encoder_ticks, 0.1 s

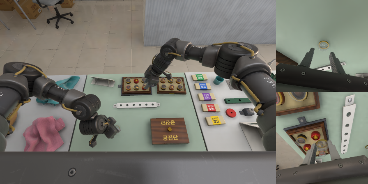R joints 74 14 -98 69 -58 2 52, 573 -51 83, -1 35 -94, -100 -3 0, 34. L joints 67 26 -118 129 -54 -56 133, 318 123 49, 24 -25 -94, 71 71 0, 46. Torso joints 840. Base. Head 0 58. Camera 119 0 722, 53 0 -85, 0 -100 0
2895,2205,935,2838,1392,2071,2645,34,2807,2341,705,3521,1436,1412,3565,46,840,0,0,2048,2048,2708

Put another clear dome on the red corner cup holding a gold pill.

2887,2168,919,2742,1408,2104,2596,32,2808,2338,705,3522,1433,1412,3570,46,840,0,0,2048,2047,2708
